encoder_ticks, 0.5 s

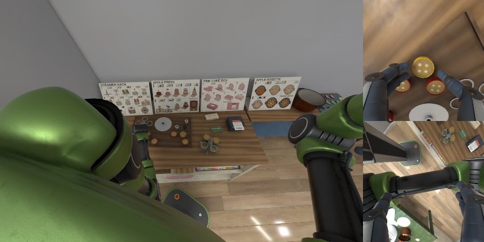R joints -4 76 129 -3 115 2, 274 -202 1500, 0 0 -100, 100 0 0, 126, tips 0 -75 146, 12 74 147, -12 74 147. L joints 49 -11 108 -19 -62 -149, 301 525 857, 0 0 -100, 23 97 0, 56, tips 0 37 145, 12 -36 147, -12 -36 147. Torso joints 709. Base. Head 33 54. Camera 95 41 1706, 49 32 -81, 54 -84 0
2003,2913,3517,2016,3355,2069,126,0,-75,146,12,74,147,-12,74,147,2610,1925,3277,1828,1342,355,56,0,37,145,12,-36,147,-12,-36,147,709,0,0,2048,2423,2662

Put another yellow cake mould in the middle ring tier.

2003,2913,3517,2016,3355,2069,126,0,-75,146,12,74,147,-12,74,147,2606,1922,3228,1810,1395,382,56,0,37,145,12,-35,147,-12,-35,147,709,0,0,2048,2423,2662
